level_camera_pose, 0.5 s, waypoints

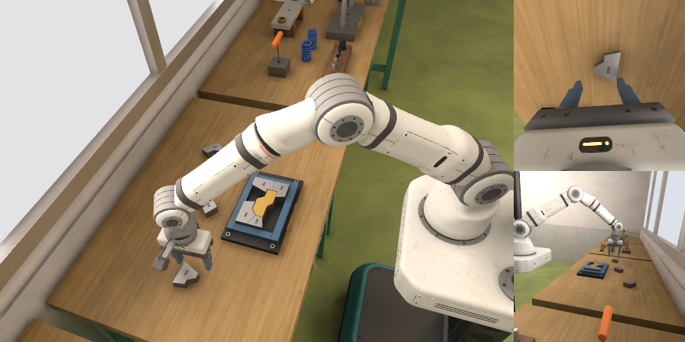R -210 841 464, 1 100 1, -96 0 26, 65. Camera 1720, -5 75 66, 100 7 0
R447710366501600501404500526065

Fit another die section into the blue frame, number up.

R442713361500600500409500541065
